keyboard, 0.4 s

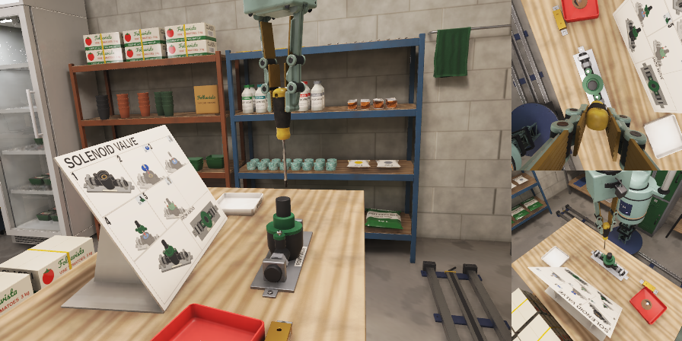R 52 37 755, -1 100 0, -74 0 68, 31. Camera 362, -1 23 97, 100 6 0

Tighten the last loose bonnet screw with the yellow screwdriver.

> a16 r7 s63 q22 x30
